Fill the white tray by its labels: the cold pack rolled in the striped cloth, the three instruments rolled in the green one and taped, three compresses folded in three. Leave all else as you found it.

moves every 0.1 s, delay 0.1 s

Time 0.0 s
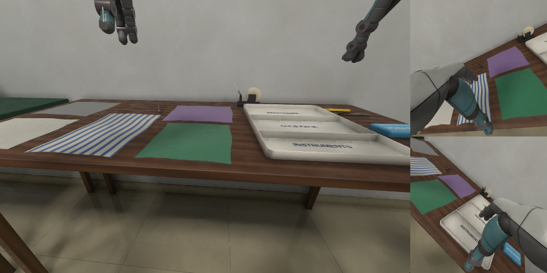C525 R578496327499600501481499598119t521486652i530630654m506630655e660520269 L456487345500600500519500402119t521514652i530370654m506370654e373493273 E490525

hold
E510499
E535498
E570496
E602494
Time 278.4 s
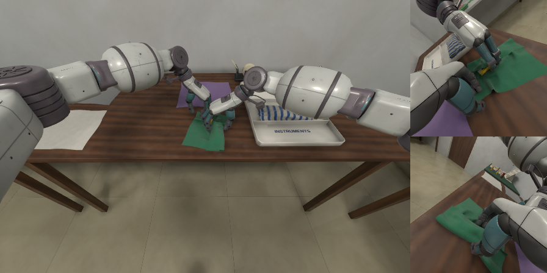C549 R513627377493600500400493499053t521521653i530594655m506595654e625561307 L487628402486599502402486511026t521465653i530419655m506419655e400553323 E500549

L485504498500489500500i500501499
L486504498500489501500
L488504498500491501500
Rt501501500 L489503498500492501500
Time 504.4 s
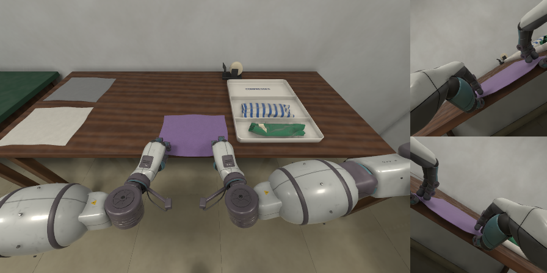C549 R510628343493574567492433574014t521540653i530575654m506575654e629580296 L460628340507574567493567426008t521457653i530429654m506430655e343583257 E500549

Ri500495500m500496500 Li500505500m500506500
Ri500495500m500496500 Li500505500m500506500
R500500500i500495500m500496500 Li500505500
Ri500495500m500495500 Li500505500
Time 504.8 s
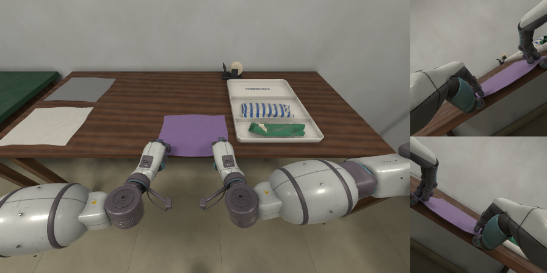C549 R510628342493574567492433574010t521539653i530569655m506570654e629580296 L460628340507574567493567426003t521459653i530434655m506438655e343583257 E500549

Ri500495500m500495500 Lt500498500
Ri500495500m500495500 Lt501492498i499504498m500503498
Ri500494499m500495500
Rt500502500i500498500m500500499 Li499503499
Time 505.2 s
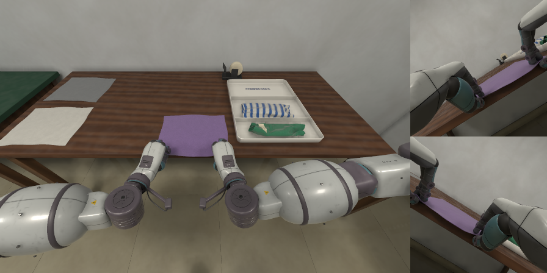C549 R510628342493574567492433574005t521539653i530564655m506564654e629580296 L460628340507574567493567426000t521457653i530438654m506440654e343583257 E500549

Rt501509498i500496498m500499499 Lt501494499i500503499
Rt502517496i500491497m500496498
Rt502519494i499489495m500495498
Rt501512497i499492497m500497499
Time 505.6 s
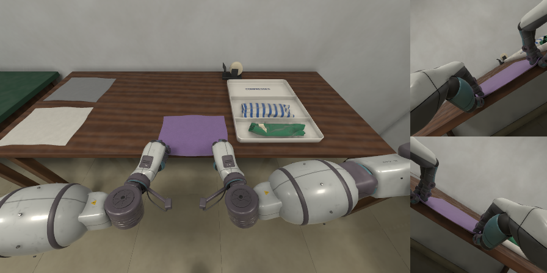C549 R510628342493574567492433574000t522543653i530561654m506561653e629580296 L460628340507574567493567426000t521456653i530438654m505441653e343583257 E500549

Rt500508498i500495498m500499500
Rt500505499i500496499m500500501
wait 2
Rm500499500
R500500501t501506499 L500500501
R500496503 L500495503
R501490505i500495498 L499490505
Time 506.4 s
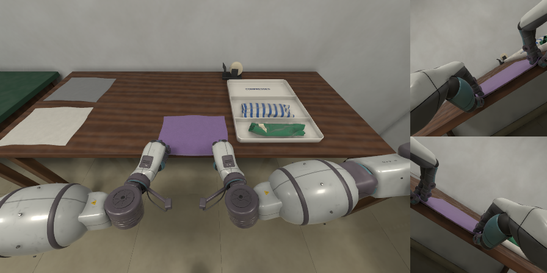C549 R510628342493574567492433574000t521543653i529561654m506561654e629580297 L460628340507574567493567426000t521456653i530438654m505441653e343583257 E500549

R501483508t501507498e502488504 L499483508t501494499e498489505
R501478511e502484505 L499478511
R500475515499500500500t500508498m500499499e502482506 L499475515499500500500t500494498
R500475516i500494498e503482505 L499475517t500493498i500505498
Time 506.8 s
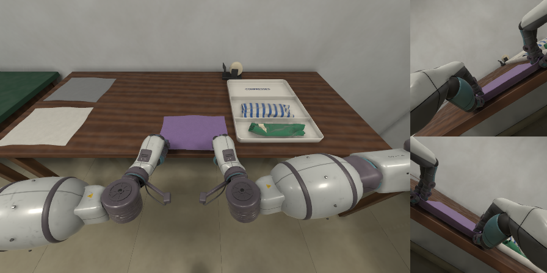C549 R510622345493574567492433574000t522543653i530561654m506560654e629576298 L459622343507574567493567426000t522455653i530437654m505441653e343579258 E500549

R500475519499500500500t501509498e502481505 L500475519498500500500t501492498
R501476521499500499500t501510497i499493497m501498499e502480505 L500476521t501491498i499506498m501502500
R501478523498500499500t501511497i499492497e501480505 L500477523498500501500t501490497i499507498
R500478525498500500500e502481504 L500478525
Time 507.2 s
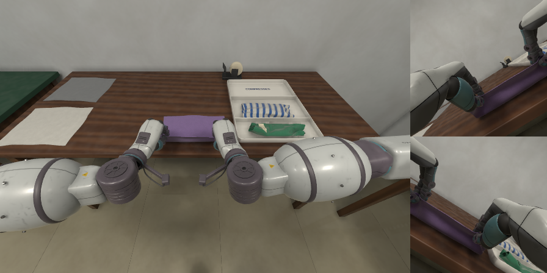C549 R510612353493576565492434575000t522544653i530561654m506560653e630568300 L459612351507576565493565425000t522455653i530437655m506441654e343574263 E500549

R500478526498500500500t501513496i500491496m500497499e501482504 L500478525499500500500t501488496i500509497m500502499
R500478525t501514496i499491496e501482504 L500478525498500500500t501487495m500503498
R500477524499500500500t501515495i499490496e501482504 L500477524t501486495i499510496
R501477523498500500500t501515495i499489496m500497499e502482503 L500476524498500500500t501485495
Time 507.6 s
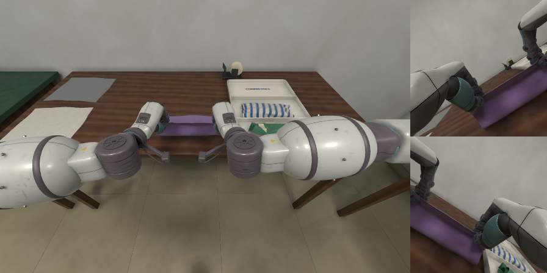C549 R510603363494577563492437577000t522545653i530561654m506559653e631561302 L459603361506577563493563423000t522455653i530438655m506442654e344570268 E500549

R501477523498500500500t502515495e499482504 L500477523t501484495i499510496
R501477524498500500500t502517494i499488495m500496498 L500476523498500500500
R500476523t502518494i499488495 L500476523t502483494i499512495m500504498
R500476524499500500500t502519494m501496498 L500476523498500500500t502482494i499513495
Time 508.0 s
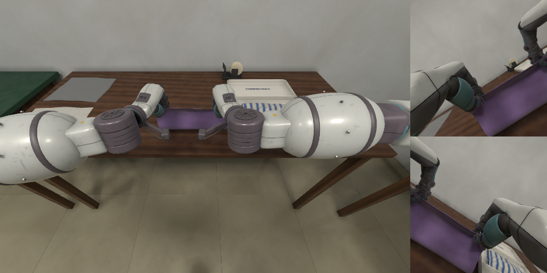C549 R510595371494579561492438578000t522545653i530560654m506559653e630553304 L459595370506579561492562422000t522454653i530438655m506442654e346565273 E500549

R500477523498500500500t502520493i499486494e499481504 L499477523t502481493i499513494
R500476524498500500500t502521493m501495498 L499476523499500500500t502480493i499514494
R500476523t502522492 L500477522498500500500t502479493i498514494m501504498e504485512
R500477522498500500500i499484493m500495497 L500477523498500500500t502479492i498515493m501505497
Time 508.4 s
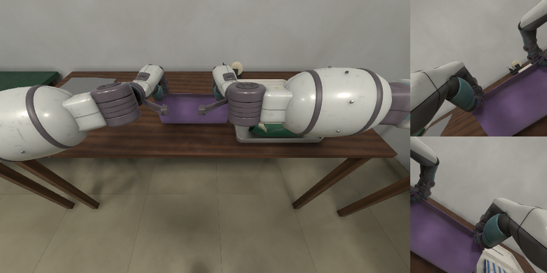C549 R510585381494581559492441580000t522545653i530561654m506558653e629546305 L459585379506580559493560420000t522453653i531438655m505442653e348561278 E500549

R501477523t503523491m500495497 L500476523t502478492i498516493
R501478523498500499500 L500477522498500501500
R501479523e496484504 L500478523i499517493
R501478523499500500500e495483504 L500478523498500500500
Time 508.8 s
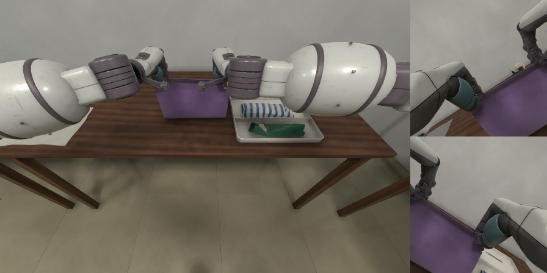C549 R510574392494582556491443582000t519545653i525562654m506558653e627541307 L459575390506582557492557418000t521452653i528437655m506442653e351556284 E500549

R504480522498500500500 L503479522
R508480522 L506479522499500500500e512489516
R512480522499500500500 L511480521e515488519
R516481521499500500500 L515480521499500500500
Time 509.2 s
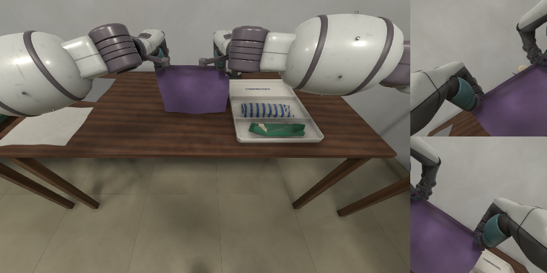C549 R512566401494584554491445583000t519545653i526562654m506558653e626535308 L461566399506584555492555417000t522452653i530437655m506442653e355551290 E500549

R518482520499500500500 L517482520
R517483518 L516483518499500501500
R514488514499500500500e504493496 L513488513
R510492510e503494497 L509491509
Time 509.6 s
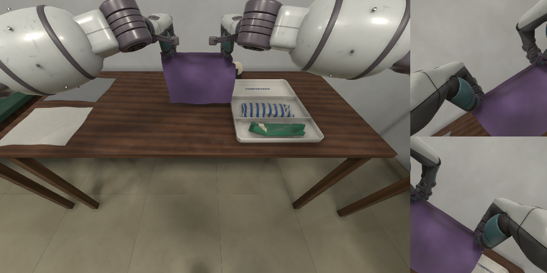C549 R517558408494585553491447584000t519545653i526562654m506558653e627531307 L466559406506584553492554416000t522452653i530437655m506442653e362547298 E500549

R506495505t504521493i503485494m501496498e503495497 L504495505t502481493i499515494m501504498
Rt504522492i503484493 Lt501483494i499514494
R500500500t504521493i502485494 Lt502481493i499515494
Rt502514496i500490496m500497499 Lt501487495i499511495m500503498
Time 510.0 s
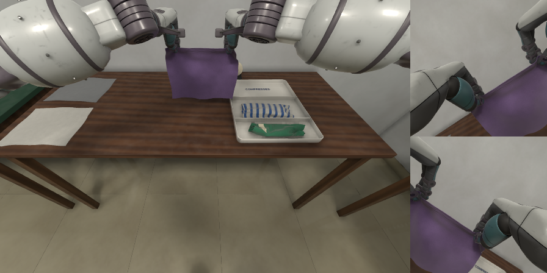C549 R521556412494585553491447584000t521545653i530561654m506558653e628530306 L469556410505585553491553416000t522453653i530437655m506442654e365546301 E500549

Rt501510497i499493497m500498499 Lt500491497i499508497m500501499
hold
hold
hold
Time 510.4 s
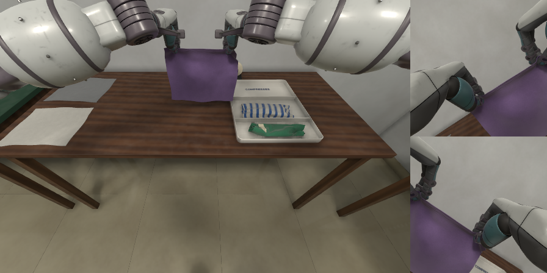C549 R520557412494585552491447584000t521545653i531561654m506559654e628530306 L469557410505585553492553416000t522453653i531437655m506442653e365546301 E500549

L500500501
L500500501
hold
hold
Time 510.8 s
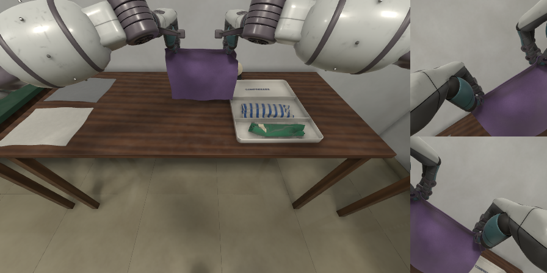C549 R520556412494585553491447584000t521546653i531561654m506559654e628530306 L469556410505585553492553416000t522453653i530437655m506441653e365546301 E500549

hold
hold
hold
hold
